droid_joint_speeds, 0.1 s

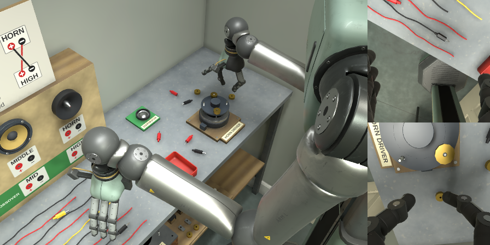R joints -15 0 25 117 27 -104 -22, 313 -425 134, 0 -1 -100, 88 -48 1, 35, tips 0 -27 145, 23 102 129, 0 26 147, -23 102 129. L joints 10 3 -10 104 11 -114 90, 501 194 201, 0 0 -100, 0 -100 0, 126, tips 0 76 145, 23 -74 147, 0 -74 147, -23 -74 147. Torso joints 922. Base. Camera 226 616 1001, 17 -67 -72, -97 -25 1

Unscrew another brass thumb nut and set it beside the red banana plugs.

[-0.26, 0.20, -0.77, 0.32, -0.14, 0.01, 0.69, 0.73, 0.000, 0.000, 0.000, 0.000, 0.000, 0.000, 0.000, 0.000, 0.000, 0.000, 0.000, 0.000, 0.00, 0.00, 0.00, 0.00, 0.00, 0.00, 0.00, 0.00, 0.000, 0.000, 0.000, 0.000, 0.000, 0.000, 0.000, 0.000, 0.000, 0.000, 0.000, 0.000, 0.000, 0.000, 0.000, 0.00]
